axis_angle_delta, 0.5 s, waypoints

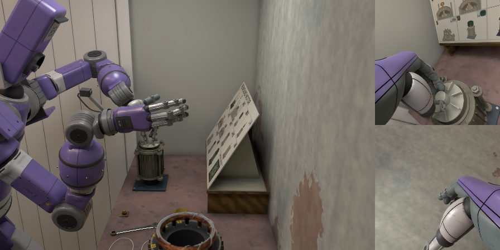R 545 -237 490, 83 53 18, 52 -85 10, 96, tips 15 -12 123, 21 106 124, 4 106 125, -13 107 122. L 477 225 209, 2 2 -100, -71 -70 -3, 17, tips 13 -32 124, 25 -62 126, 6 -64 124, -10 -43 55. Base. Camera 525 -1099 747, 7 93 -35, 100 -8 0

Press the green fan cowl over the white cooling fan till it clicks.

right position: 0.0 0.0 -0.1; rotation: -0.51 -0.84 0.19 0.1; thumb: 0.0 0.0 0.0
left position: -0.1 0.1 2.5; rotation: 0.00 1.00 0.07 0.2; gripper: 3.5; thumb: 0.1 0.9 0.1; index: -0.1 -1.0 0.0; middle: 0.0 -0.9 0.1; ring: 0.0 0.1 0.7
base: 0.0 0.0 0.0
